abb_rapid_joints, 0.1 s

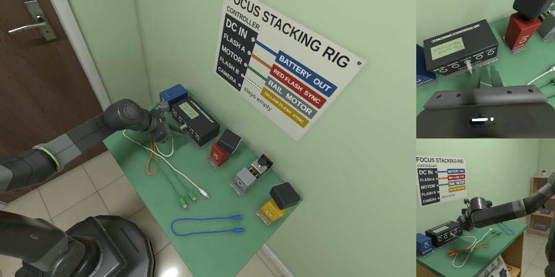R joints -20 12 96 -43 44 67, 582 24 89, 65 -27 -71, -38 -92 0, 22. Torso joints 135. Base. Camera 303 -316 701, 46 33 -82, 70 -71 10
MoveAbsJ [-19.7,12.3,96.1,-43.3,43.8,66.8], vmax, fine, tool0;
g_MoveTo 21.6;
Set_torso [134.7];
Set_base [0.0,0.0,0.0];

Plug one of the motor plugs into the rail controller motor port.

MoveAbsJ [-19.8,12.2,96.4,-46.4,50.1,75.8], vmax, fine, tool0;
Set_base [0.1,0.0,0.0];
